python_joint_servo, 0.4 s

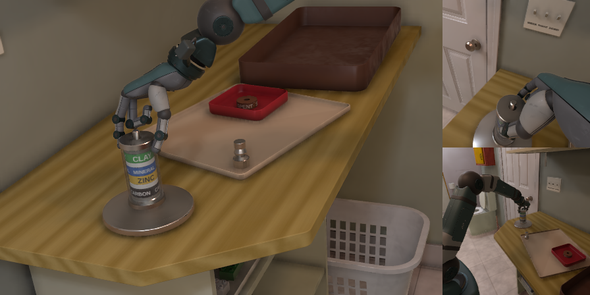R joints -15 31 86 17 42, 721 217 130, 14 46 -88, 96 -29 0, 34, tips 15 12 124, 15 79 126, 6 45 63. Torso joints 530. Base. Camera 374 1159 565, 20 -89 -42, -98 -17 -10
arm.servo_j([-0.268, 0.541, 1.506, 0.301, 0.731])
arm.gripper.move(0.034)
arm.move_thumb(0.015, 0.012, 0.124)
arm.move_index(0.015, 0.079, 0.126)
arm.move_middle(0.006, 0.045, 0.063)
torso.move(0.530)
base.move(0.000, 0.000, 0.000)

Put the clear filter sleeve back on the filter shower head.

arm.servo_j([-0.268, 0.542, 1.507, 0.300, 0.731])
arm.gripper.move(0.050)
arm.move_thumb(0.016, 0.002, 0.124)
arm.move_index(0.015, 0.091, 0.126)
arm.move_middle(0.006, 0.044, 0.068)
